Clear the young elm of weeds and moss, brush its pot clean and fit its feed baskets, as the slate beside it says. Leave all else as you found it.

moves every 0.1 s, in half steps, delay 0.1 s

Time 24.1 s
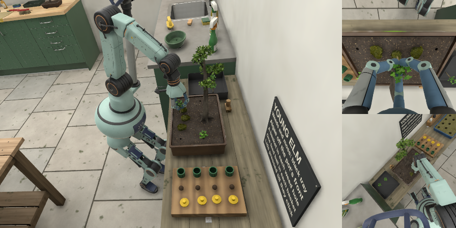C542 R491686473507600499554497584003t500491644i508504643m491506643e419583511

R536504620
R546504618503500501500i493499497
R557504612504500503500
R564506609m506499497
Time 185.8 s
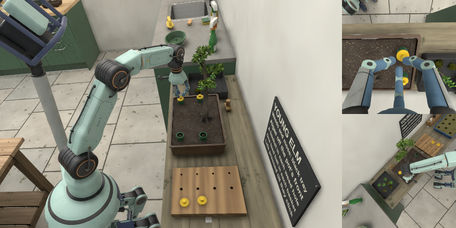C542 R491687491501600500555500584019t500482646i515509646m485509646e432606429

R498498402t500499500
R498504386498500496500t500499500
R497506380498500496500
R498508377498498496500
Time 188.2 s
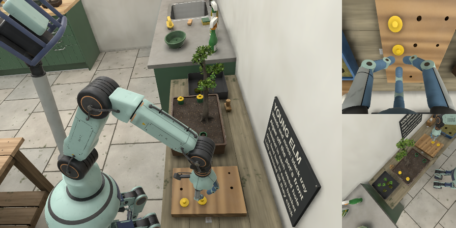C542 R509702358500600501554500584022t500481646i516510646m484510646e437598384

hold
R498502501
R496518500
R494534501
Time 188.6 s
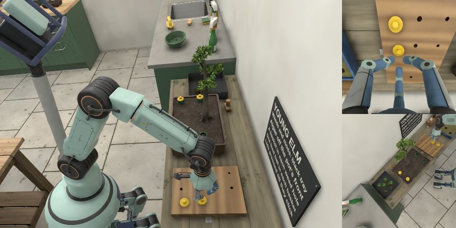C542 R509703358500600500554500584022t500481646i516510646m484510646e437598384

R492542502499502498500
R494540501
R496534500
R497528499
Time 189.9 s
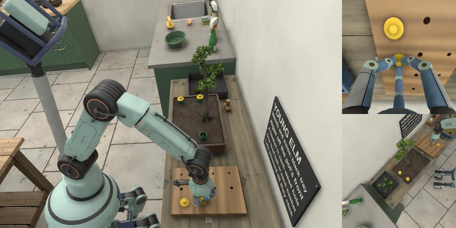C542 R507714358501600500555500584011t500486647i511506647m488507647e441600383

Rt500505497i493496495m508496495
Rt500511494i486492490m515491490
Rt500512494
Ri487493492
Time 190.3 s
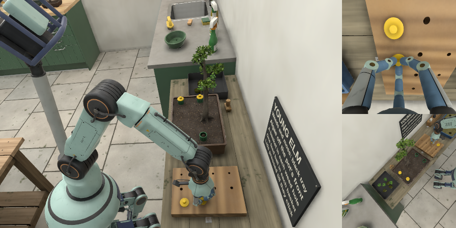C542 R507714358501600500555500584008t500487646i510505646m489506646e441600383

hold
hold
R500480500
R500456500
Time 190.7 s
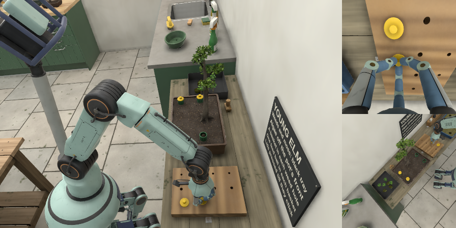C542 R507712358501600500555500584008t500487646i509505646m489506646e440600383

R500434500
R500424504
R503428521
R506438541
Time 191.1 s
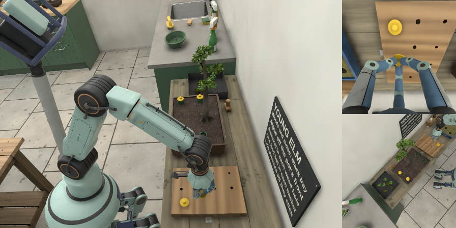C542 R507697360501600500555500584008t500487646i509505646m489506646e433595386

R508454569
R510468592
R513474609
R513478613503500496500
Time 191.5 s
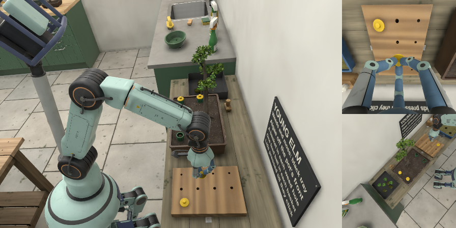C542 R510689379501600499554500584008t500487646i509505646m489506646e430593392

R513482618503500492500t500512494i486493491m515490490
R512486616506500489500t500514493i484492490m517489489
R512490616507500486500t500515492i482490488m519488487
R511492612508498483500
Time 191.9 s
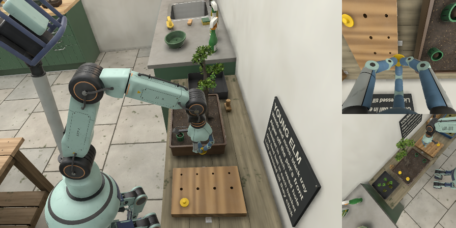C542 R512685404508600501554494584008t500487646i509505646m489506646e426592397

R511494608507498481500
R508496593508500483500
R506496570506500489500
R506496550505500491500
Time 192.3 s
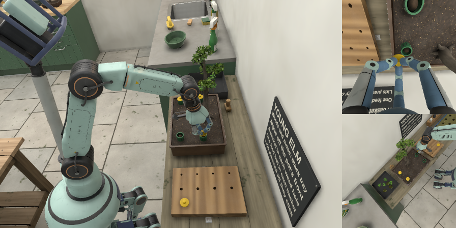C542 R515684425520598505553485584008t500487646i509505646m489506646e424591401

R503498525
hold
hold
hold
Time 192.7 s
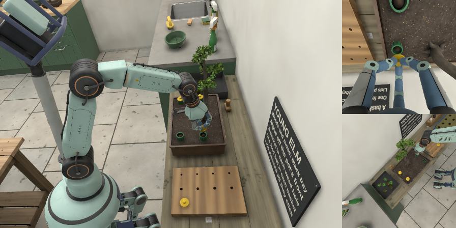C542 R515684428522597506552483583008t500487646i509505646m489506646e424591402

R499516498
R497530499
R497534499
R497532499
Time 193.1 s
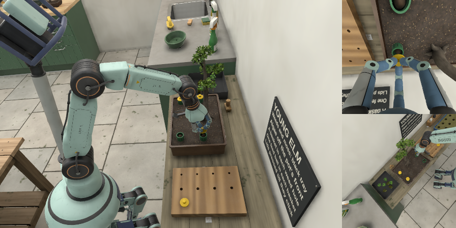C542 R515689428522597507552483583008t500487646i509505646m489506646e425592402

R499526498
R500522500
R500514500
R498508501
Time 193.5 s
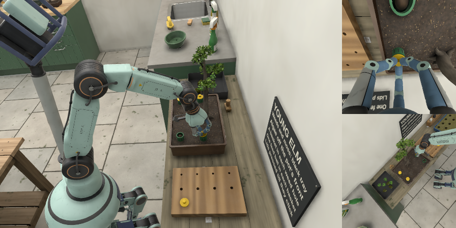C542 R515694428522597507552483583008t500487646i509505646m489506646e427593403

R493504499
R489502496
R492504497
R495508498
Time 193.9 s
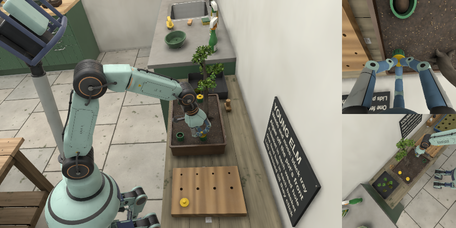C542 R514694428522597507552482583007t500488645i509506646m489506646e426593403

R497510499
R500512500
R503516501
R504518503
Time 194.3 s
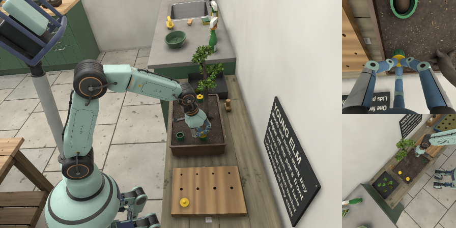C542 R514695428522597507552482583007t500490644i508507645m488507647e426593403

R501522502
R500524500t499511495i485487489m521486486
R499528498t500511495i484487488m522488486
R500530500
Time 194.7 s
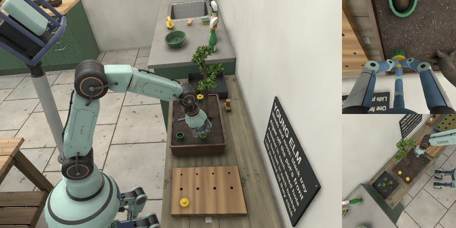C542 R514695428523597507552482583007t500491643i507508645m487507647e427593403

R498532501
hold
hold
R498528501t500509496i485487489m522487486
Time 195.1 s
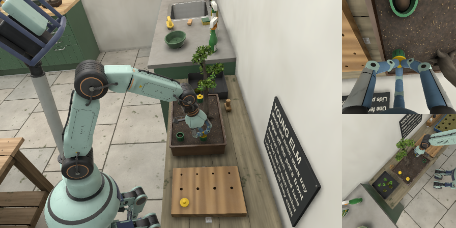C542 R514695428523597507552482583007t500492643i506509645m487508647e427593403

R500520500t500504498i493493495m511493494
R500512500t500499500i500500501m500500501
R500504500t500498500i502501500m498501500
R499494498t500496500i504502500m497502499
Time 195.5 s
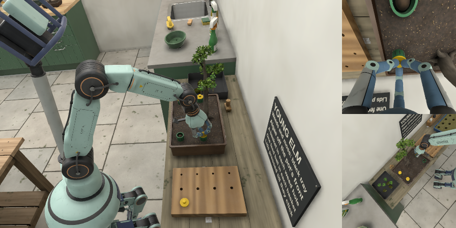C542 R514695428522597507552483583010t500491643i507510645m485509648e427593403

R494476496t500491502i509502501m495503499
R488462493t500493502i506500501m498501499
R482464475499500503500t500496503
R479478455t500498502i502499501m501499500
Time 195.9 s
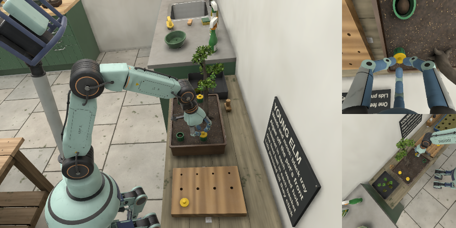C542 R512689425521598506552483583021t500483645i514511646m482511647e423591401

R476498430499500507500i502499501
R473514409498500510500t500499501m501499500
R471522395496500511500
R467524387496500511500t500499500
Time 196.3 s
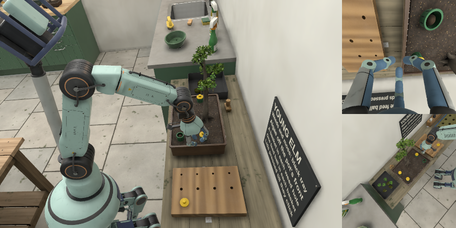C542 R506691406515599505553487584022t500482647i516510647m483510647e419589397

R466526386496500511500
R468526385494500511500
R468526385494500511500
R468526385494500511500
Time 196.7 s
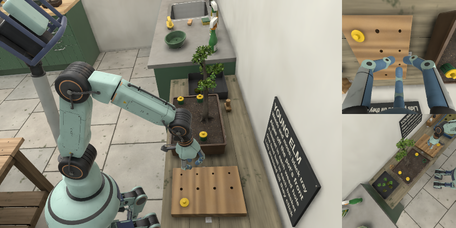C542 R498696381508600503554493584022t500481646i516510647m483510647e420589393

R470526393495500509500
R474522406495500509500
R479516428494500507500
R486512447496500506500
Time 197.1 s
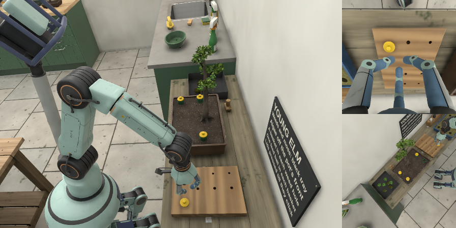C542 R492701360501600501554498584022t500481646i516510647m483510647e424590388

R492506473
hold
R500500500
hold
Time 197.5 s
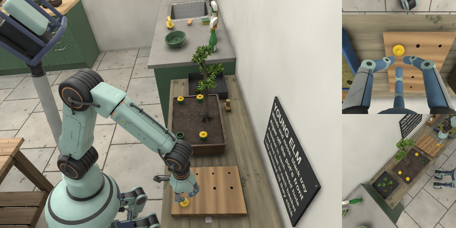C542 R491702357500600501554500584022t500481646i516510647m483510647e425591386

R500504500
R496518502
R495534503
R494540501
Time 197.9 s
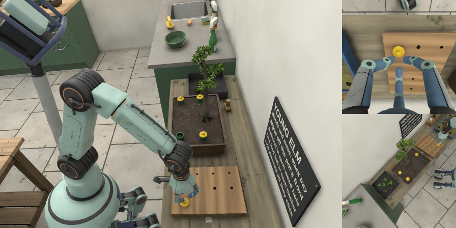C542 R490706357500600500554500584022t500481646i516510647m483510647e427592386

R494540501
R496536502499500498500
R498528501
R498514501
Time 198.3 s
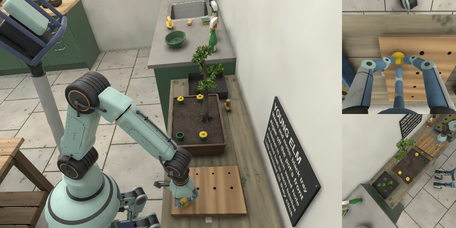C542 R490713357500600500554500584022t500481646i516510647m483510647e430593385

R500504500
hold
Rt500504500i496497500m505497500
hold
Rt500504501i496497500m505497500
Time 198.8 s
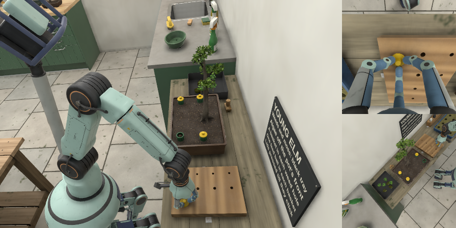C542 R490714357501600500554500584016t500484646i514508647m486508647e430594385

Rt500504501i496497500m505497500
Rt500505500i496497500m505497500
Ri498499500m503498500
Rt500507496i492496495m508495495
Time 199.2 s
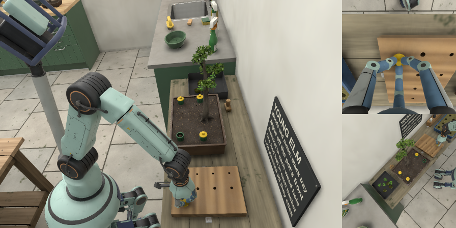C542 R490714357501600500554500584010t500487648i511507648m489507648e430593385

Rt500512493i485491490m516491489
Rt500516490i479488485m521488484
Ri481488487m520488486
hold
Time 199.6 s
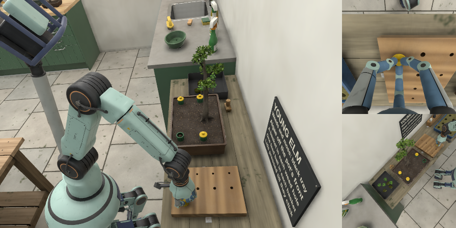C542 R490714357501600500554500584007t500488646i510506646m491506646e430594385

Rt500515492i481489487
hold
R500498500
R500480500
R500458500
R500434500
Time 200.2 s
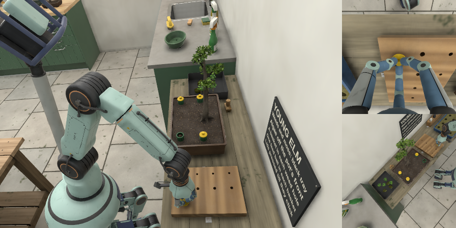C542 R490711357501600500554500584007t500488646i510506646m491506646e428592386

R500418504
R500426524
R500440547
R500458575
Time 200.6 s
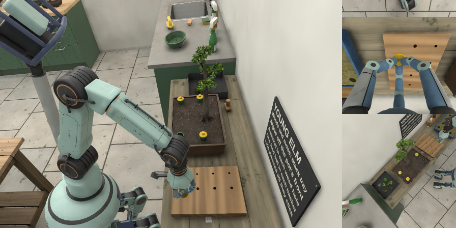C542 R490695361501600500554500584007t500488646i510506646m491506646e418588390

R500470599
R499476611
R499478615501500497500
R499482620502502495500
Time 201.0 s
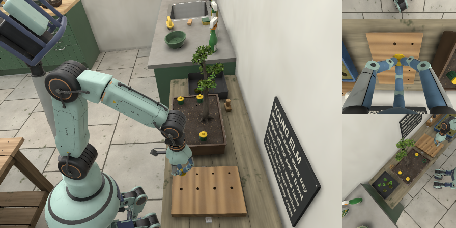C542 R489688383501600499554500584007t500488646i510506646m491506646e411586395

R499486624501500493500
R499490624500500491500
R499494620502500490500
R498496614504500489500
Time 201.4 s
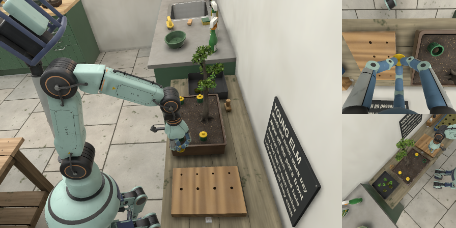C542 R489685409507600498554498584007t500488646i510506646m491506646e408585397

R498496600502500490500
R500496575501500493500
R499498555502500495500
R500500529503500496500
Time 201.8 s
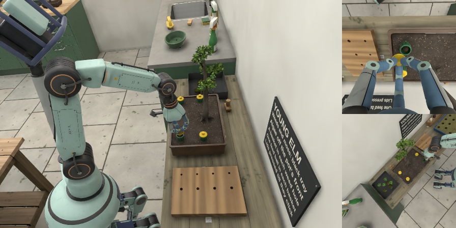C542 R489684429513599498554495584007t500488646i510506646m491506646e408586399

hold
hold
hold
R497516499
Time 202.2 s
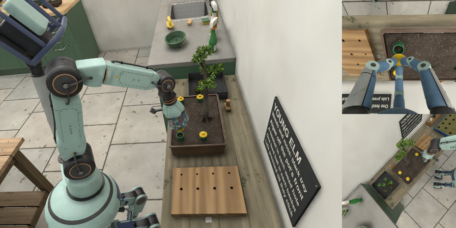C542 R489684431514599499554493584007t500488646i510506646m491506646e408586399

R495530498
R493534499
R495532498
R497526499
